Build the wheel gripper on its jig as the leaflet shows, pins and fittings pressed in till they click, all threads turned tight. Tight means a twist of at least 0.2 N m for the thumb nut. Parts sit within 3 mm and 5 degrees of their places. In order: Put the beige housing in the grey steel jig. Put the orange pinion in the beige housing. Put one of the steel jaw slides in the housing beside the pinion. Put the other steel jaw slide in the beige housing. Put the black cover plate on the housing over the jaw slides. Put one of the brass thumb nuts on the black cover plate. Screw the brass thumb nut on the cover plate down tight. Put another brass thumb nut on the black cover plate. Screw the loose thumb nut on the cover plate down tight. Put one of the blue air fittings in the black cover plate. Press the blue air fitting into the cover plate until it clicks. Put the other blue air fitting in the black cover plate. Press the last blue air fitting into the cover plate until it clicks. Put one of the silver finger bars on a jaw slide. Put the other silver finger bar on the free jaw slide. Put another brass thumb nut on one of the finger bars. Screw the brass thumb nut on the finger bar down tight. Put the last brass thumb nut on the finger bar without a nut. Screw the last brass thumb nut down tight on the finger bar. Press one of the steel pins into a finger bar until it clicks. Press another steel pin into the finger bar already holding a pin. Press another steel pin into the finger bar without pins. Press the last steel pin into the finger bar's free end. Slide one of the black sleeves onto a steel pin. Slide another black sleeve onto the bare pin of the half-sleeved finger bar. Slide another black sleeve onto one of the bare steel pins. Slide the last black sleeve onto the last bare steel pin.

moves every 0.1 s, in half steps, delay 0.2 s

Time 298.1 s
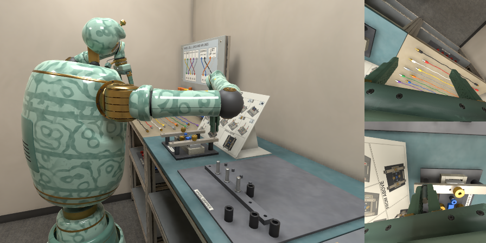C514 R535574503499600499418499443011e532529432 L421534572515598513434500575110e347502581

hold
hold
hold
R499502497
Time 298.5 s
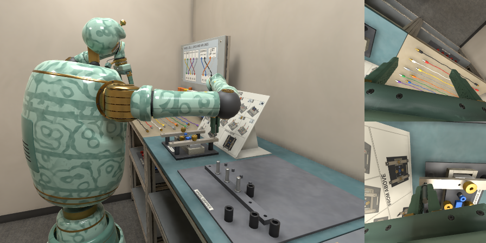C514 R536577504500600499418499443011e532531433 L421534572515598513434500575110e347502581

R499506497
R500508500
R500508500
R498508499
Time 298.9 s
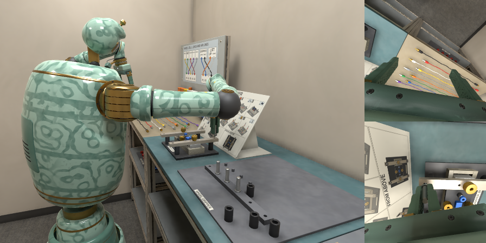C514 R536578503500600499418499443011e532531432 L421534572515598513434500575110e347502581

R498508499
R500508500
R501508498
R501508498
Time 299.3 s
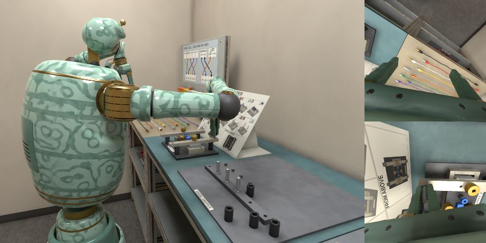C514 R536580504500600499418499443011e532532432 L421534572515598513434500575110e347502581

R500500500
hold
hold
hold
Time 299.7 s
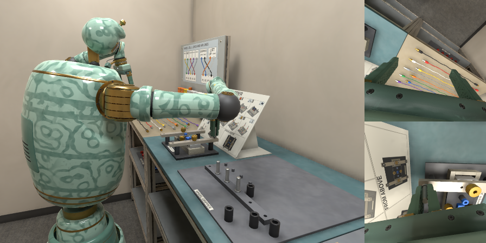C514 R536580504500600499418499443011e532533433 L421534572515598513434500575110e347502581

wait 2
R499502497
R499506497
R501512498
R500516500
R500518500
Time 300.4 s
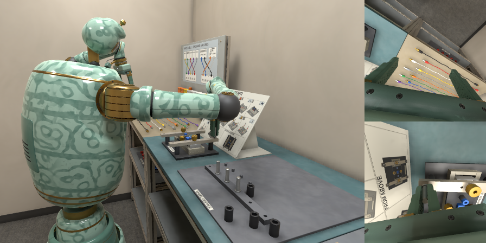C514 R536580504500600500418500443011e532533432 L421534572515598513434500575110e347502581

R500518500
hold
R501512498500498500500
hold
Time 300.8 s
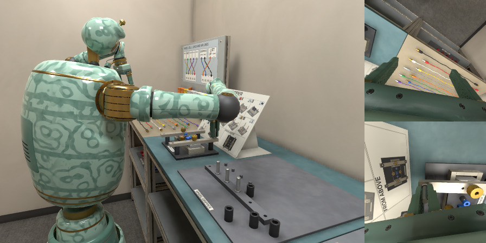C514 R536582504500600499418500443011e532534432 L421534572515598513434500575110e347502581

hold
R500504500
R500498500
R500494500
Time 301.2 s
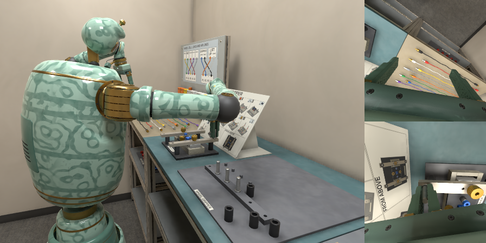C514 R536582504500600500418500443011e532534432 L421534572515598513434500575110e347502581

R500492500
hold
hold
R498498499
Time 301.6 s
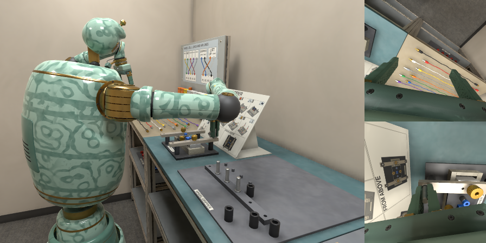C514 R536582504500600499418499442011e532533432 L421534572515598513434500575110e347502581

hold
hold
hold
R498498499
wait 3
R498496499500500500511
hold
hold
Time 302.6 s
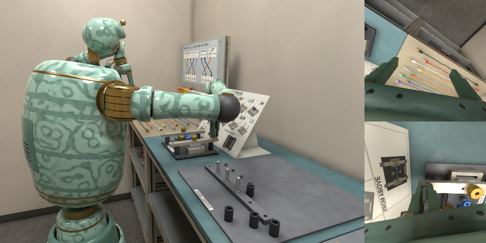C514 R536582504500600500418500442022e532533432 L421534572515598513434500575110e347502581

R501488498
R503466499
R501444492
R497430482
